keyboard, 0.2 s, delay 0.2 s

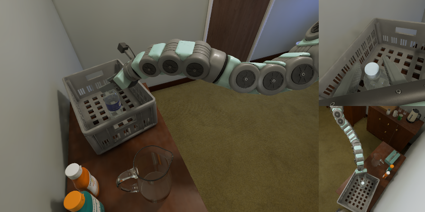R -223 404 503, -78 57 28, 34 0 94, 48. Camera 635, -3 73 68, 100 4 0

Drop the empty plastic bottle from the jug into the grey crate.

> d9 r11 s3 z40
